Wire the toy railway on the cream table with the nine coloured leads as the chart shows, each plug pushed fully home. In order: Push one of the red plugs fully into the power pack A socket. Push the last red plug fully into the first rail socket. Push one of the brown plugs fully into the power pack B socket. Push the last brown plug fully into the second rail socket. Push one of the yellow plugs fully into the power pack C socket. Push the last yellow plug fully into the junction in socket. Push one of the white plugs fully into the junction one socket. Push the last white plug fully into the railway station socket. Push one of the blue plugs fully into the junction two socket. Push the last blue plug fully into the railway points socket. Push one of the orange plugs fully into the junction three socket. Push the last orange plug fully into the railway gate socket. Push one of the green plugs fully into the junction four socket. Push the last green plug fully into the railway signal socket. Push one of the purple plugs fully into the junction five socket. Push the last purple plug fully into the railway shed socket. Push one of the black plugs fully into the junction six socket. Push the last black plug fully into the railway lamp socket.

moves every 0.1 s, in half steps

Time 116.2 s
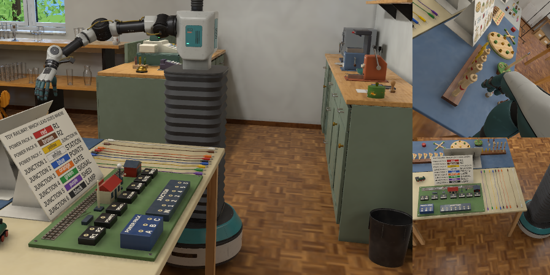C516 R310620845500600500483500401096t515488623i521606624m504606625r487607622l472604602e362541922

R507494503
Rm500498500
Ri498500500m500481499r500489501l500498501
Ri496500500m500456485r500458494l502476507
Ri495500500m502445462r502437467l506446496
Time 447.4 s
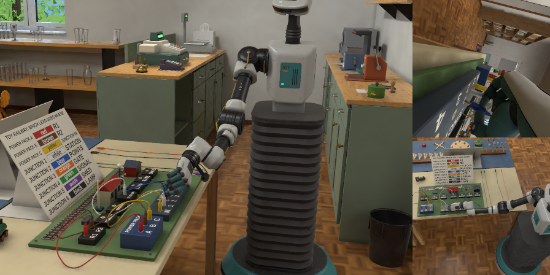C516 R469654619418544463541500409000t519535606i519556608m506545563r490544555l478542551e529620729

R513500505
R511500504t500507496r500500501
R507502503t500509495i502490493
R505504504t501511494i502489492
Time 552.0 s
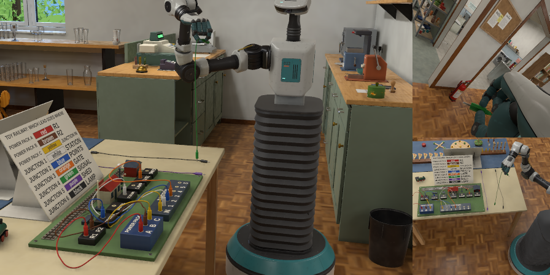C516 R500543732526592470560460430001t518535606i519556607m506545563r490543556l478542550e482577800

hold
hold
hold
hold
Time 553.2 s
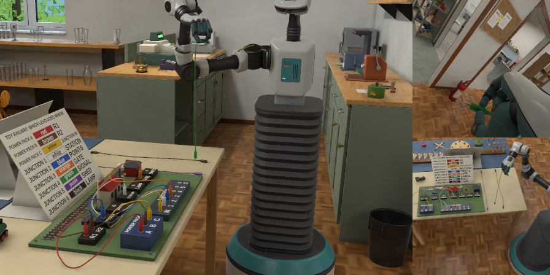C516 R500543732526592470560460430001t518535606i519556607m506545563r490543556l478542550e482577800

hold
hold
hold
hold
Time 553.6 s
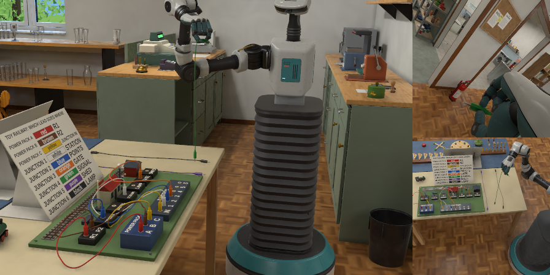C516 R500543732526592470560460430001t518535606i519556607m506545563r490543556l478542550e482577800

B506500500
B516500500
B527500500
B535500500
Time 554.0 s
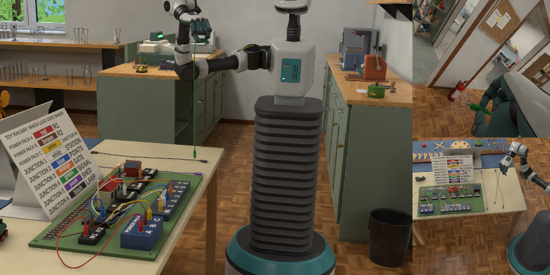C516 R499542728526592470560460431001t518535606i519556607m506545563r490543556l478542550e481577794

B542500500
B544500500
B543500500
B537500500
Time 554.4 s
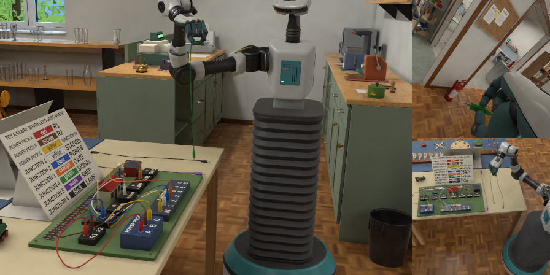C516 R495543707527592471560460430001t518535606i519556607m506545563r490543556l478542550e477577777

B529501500
B518501500
hold
hold
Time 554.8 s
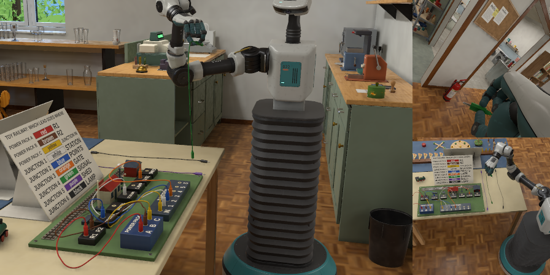C516 R495543701526592470560460430001t518535606i519556607m506545563r490543556l478542550e475576770

hold
hold
hold
hold
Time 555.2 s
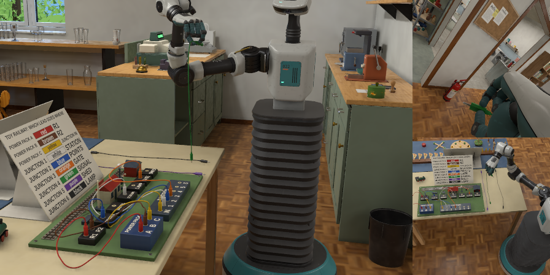C516 R494543702527592470560460430001t518535606i519556607m506545563r490543556l478542550e476577769

hold
hold
hold
hold
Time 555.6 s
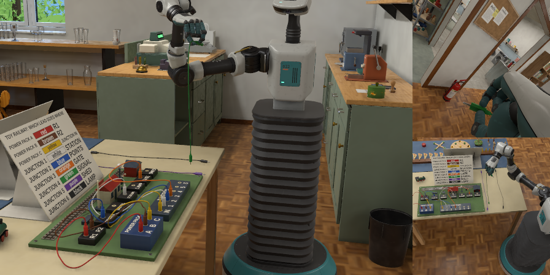C516 R495543702526592470560460430001t518535606i519556607m506545563r490543556l478542550e476576769

hold
hold
hold
hold
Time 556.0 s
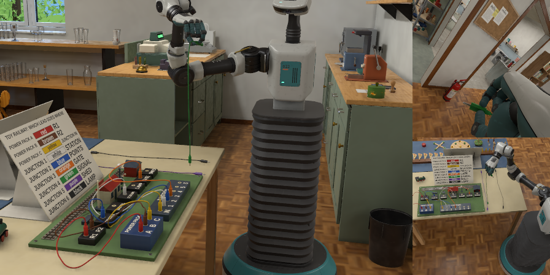C516 R494543702526592470560460430001t518535606i519556607m506545563r490543556l478542550e476577769

hold
hold
hold
hold
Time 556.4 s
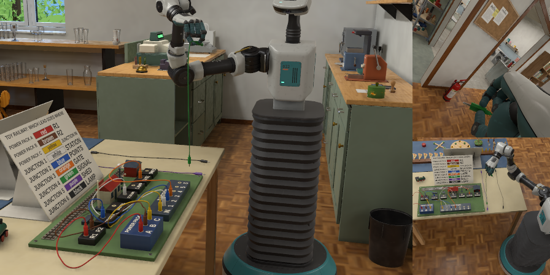C516 R495543702526592470560460430001t518535606i519556607m506545563r490543556l478542550e476577769

hold
hold
hold
hold
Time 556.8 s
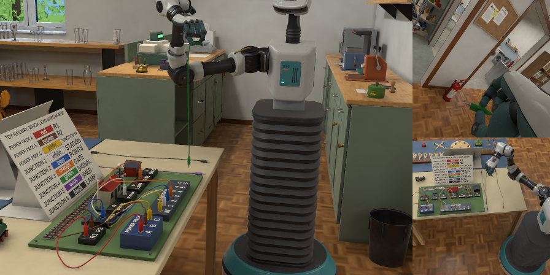C516 R495543702526592470560460430001t518535606i519556607m506545563r490543556l478542550e476577769

hold
hold
hold
Rt502507498i502492495
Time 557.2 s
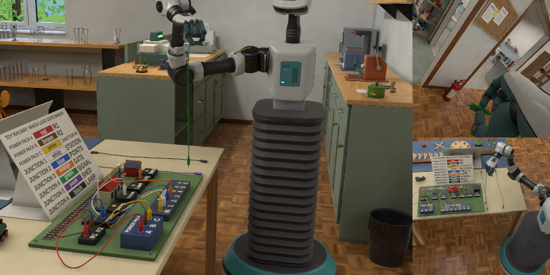C516 R495543702526592470560460430001t518535606i519556607m506545563r490543556l478542550e476577769

hold
hold
hold
hold
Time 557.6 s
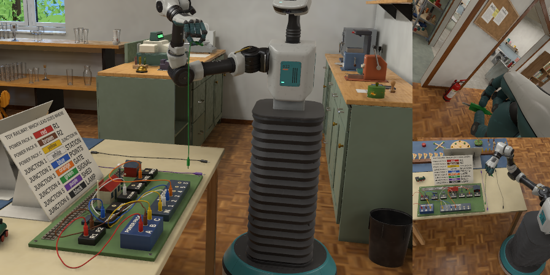C516 R495543702526592470560460430001t519535607i520556608m506545563r490543556l478542550e476577769

hold
hold
hold
hold
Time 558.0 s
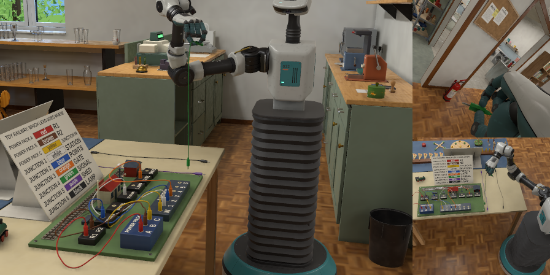C516 R495543702526592470560460430001t519535607i520556608m506545563r490543556l478542550e476577769

hold
hold
hold
hold
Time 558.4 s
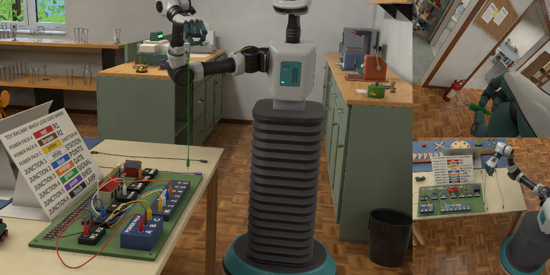C516 R495543702526592470560460430001t519535607i520556608m506545563r490543556l478542550e476577769

hold
hold
hold
hold
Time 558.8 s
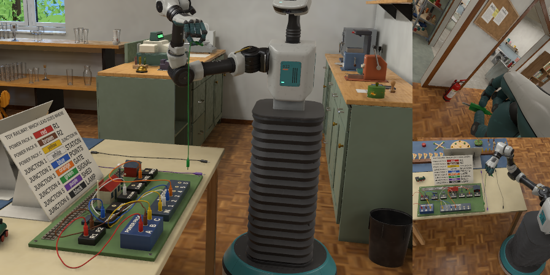C516 R495543702526592470560460430001t519535607i520556608m506545563r490543556l478542550e476577769

hold
hold
hold
hold
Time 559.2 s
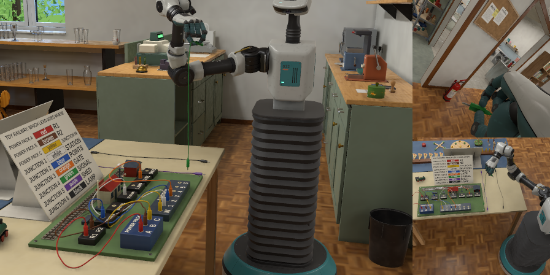C516 R495543702526592470560460430001t519535607i520556608m506545563r490543556l478542550e476577769

hold
hold
hold
hold
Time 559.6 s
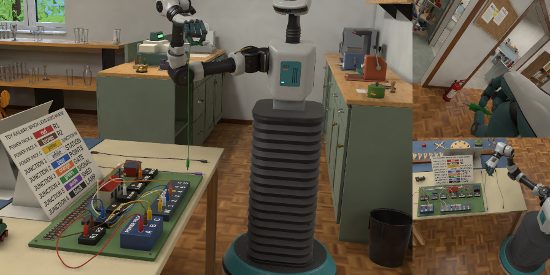C516 R495543702526592470560460430001t519535607i520556608m506545563r490543556l478542550e476577769

hold
hold
hold
hold
R486504486499502504500
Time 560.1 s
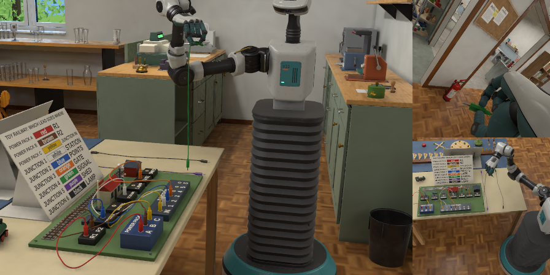C516 R495543702526592470560460430001t519535607i520556608m506545563r490543556l478542550e476577769

R467514468499502508500
R449524450498504512500
R441534441496506516500t502508496
R444552444495510524500t502510495i501490494
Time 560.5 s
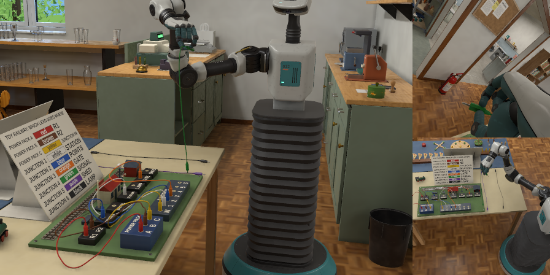C516 R485548693519593468560463429001t519535607i520556608m506545563r490543556l478542550e480577762

R453568454492512531500t502512494i501489493
R464576465491516535500t503514493i502487492
R469578469489516539500t503515492i502486490
R473580470489516539500t503517490i502484488
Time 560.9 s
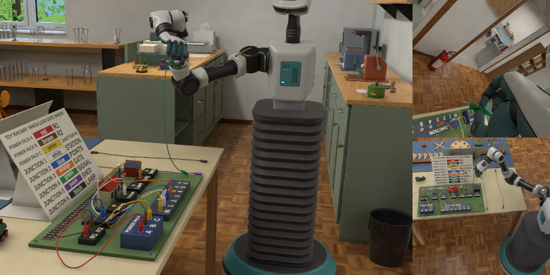C516 R475563684495592462561473425000t520535606i519556608m506545563r490543556l478542550e481586763

R475582471490516537500t502514492i503487491
R476584467490516537500t501513493i503488492
R476584463492516538500t501508497i502492495m500500499r500500499
R476586452492516538500t501507497
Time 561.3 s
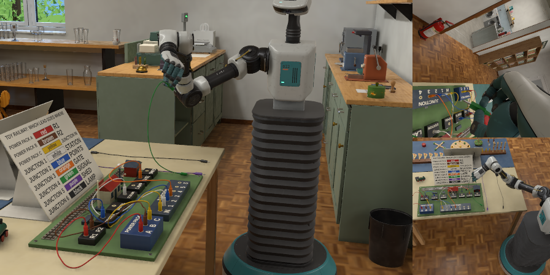C516 R468581677467585459558483420000t520535606i519556608m506545562r490543556l478542550e485599766

R477588442490516537500t501509496i502490494
R481588433491514533500t501511494i502489492m500500501
R483586427492512531500t501513493i502487491
R485580421493512529500t501514492i503486490
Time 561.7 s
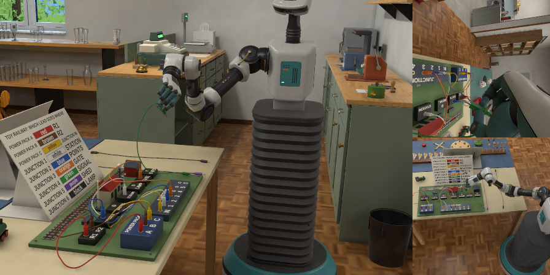C516 R462599663445572458553492415000t520535606i519556608m506545562r490543555l478542550e499613759

R486580420491512529500t501516491i503485489
R493580418492512527500
R502586422494512528500
R522588431494512528500
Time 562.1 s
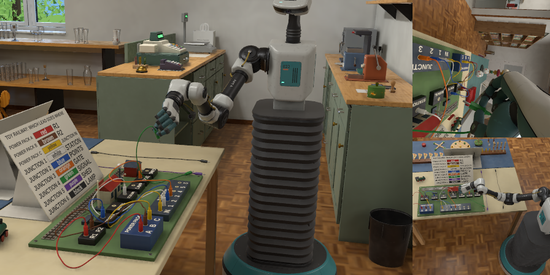C516 R459616647429559461547497412000t520535606i520556608m506545563r490543555l478542550e515618749

R539590442493510525500
R554594459493508519500
R558598473494506515500
R550594492496504509500
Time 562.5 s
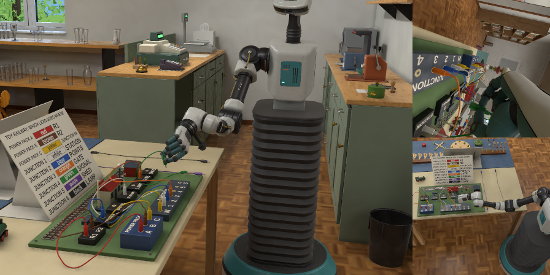C516 R468635638419547464541500409000t520535606i520556608m506545563r490543555l478542550e529624747

R539586504t501514492i502486490
R525570507t501512493i502487491
R513552505t500507496i501491494m500500499
R503526503t500506497i501492495
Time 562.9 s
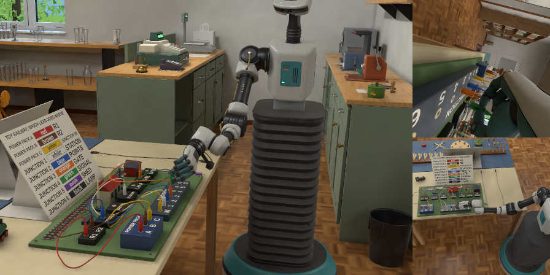C516 R473650638418545464541500409000t520535606i519556608m506545563r490543555l478542550e534627749

R501508503
hold
hold
hold
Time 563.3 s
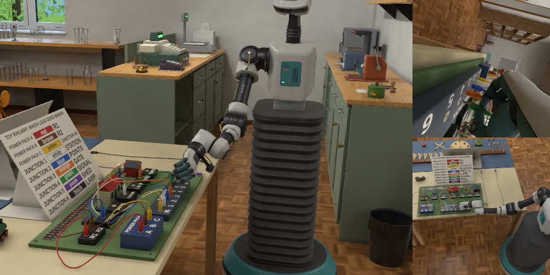C516 R473652638418545464541500409001t520535606i519556607m506545562r490543555l478542550e534627749

hold
hold
hold
hold
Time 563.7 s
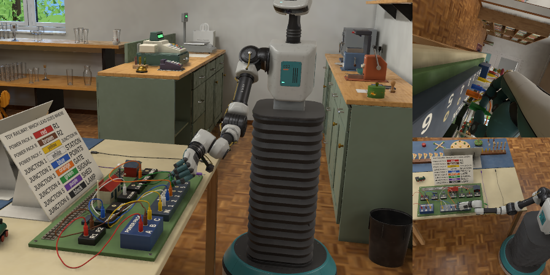C516 R473652638418545464541500409001t520535606i519556607m506545562r490543555l478542550e534627749

R504498506
R505500510
hold
hold
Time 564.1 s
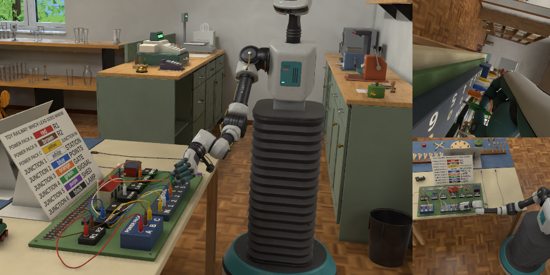C516 R473652639418545464541500409001t520535606i519556607m506545562r490543555l478542550e534628750

R502498501
R502500501
R501502503
R501502503
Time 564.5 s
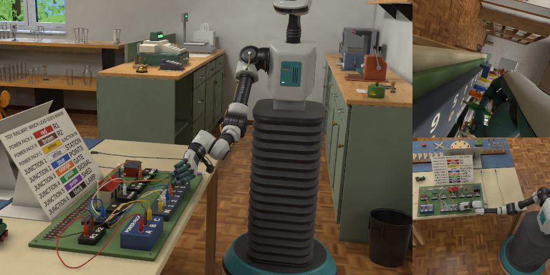C516 R473653639418545464541500409001t520535606i519556607m506545562r490543555l478542550e534628750

hold
R504498501
hold
hold
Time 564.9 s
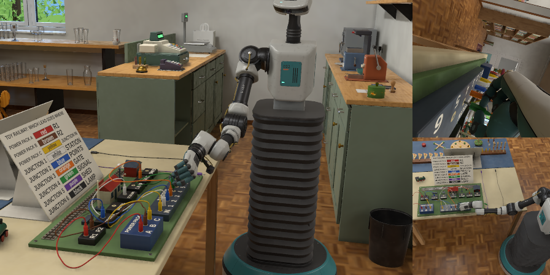C516 R473654639418545464541500409001t519535606i519556607m506545562r490543555l478542550e534628750

hold
R505498504
R507500505
R509500504
R509502504
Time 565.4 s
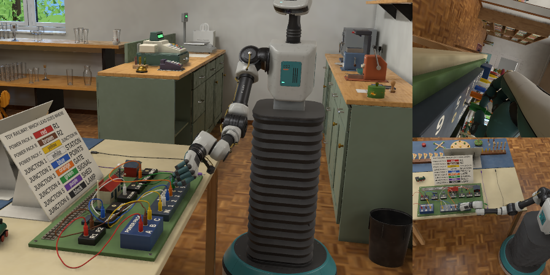C516 R474654640418545464541500409001t519535606i519556607m506545562r490543555l478542550e534629751

Rt500508497m500500501
R503504503
R501508503t500510496i502490494r500500501
R501510503t501511494i502489492
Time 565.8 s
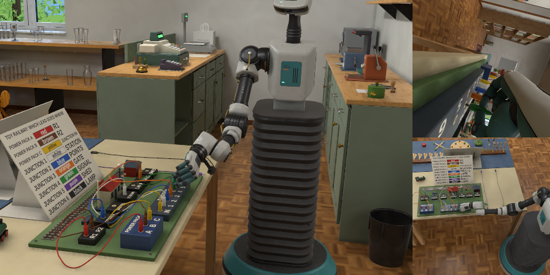C516 R474655640418545464541500409001t518535606i519556608m506545563r490543555l478542550e535629751

Rt502513494i503487491
Rt502514492i502485489
Rt503516491i501483487
Ri503484488
